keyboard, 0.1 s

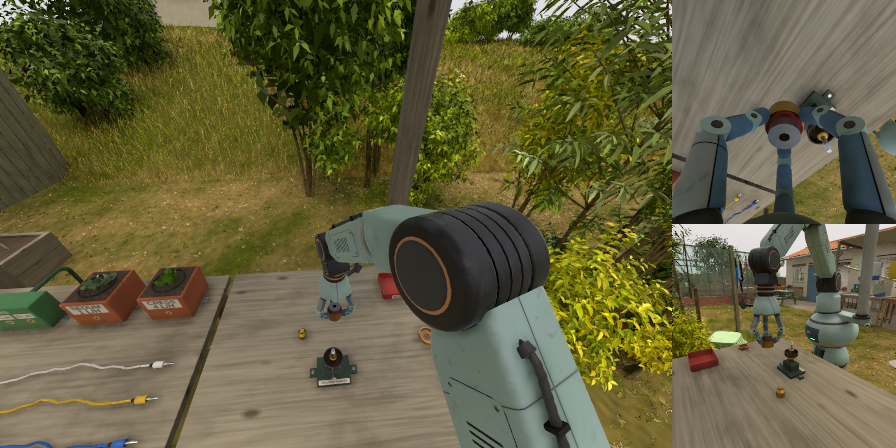R -4 611 408, 0 100 -1, 19 -1 -98, 39, tips 0 -27 146, 24 14 146, -24 14 146. Base. Camera 1576, 0 59 81, 100 0 0

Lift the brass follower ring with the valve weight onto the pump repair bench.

> f12 w12 e1 x15
